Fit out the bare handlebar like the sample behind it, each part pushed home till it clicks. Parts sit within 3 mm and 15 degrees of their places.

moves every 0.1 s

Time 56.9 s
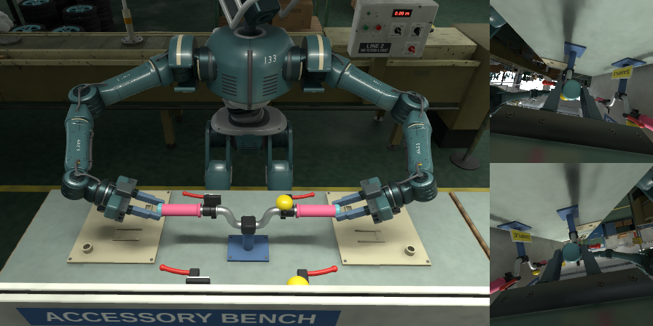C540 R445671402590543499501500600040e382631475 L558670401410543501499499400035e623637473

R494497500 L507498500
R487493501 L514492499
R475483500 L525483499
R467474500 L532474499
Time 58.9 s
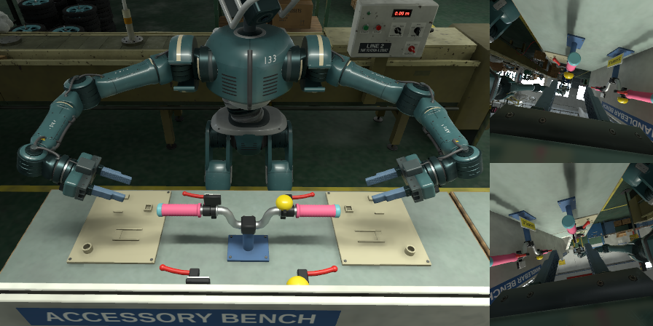C540 R427651402590543499501500600050e380625478 L576650400410543501499499400050e626630475

done
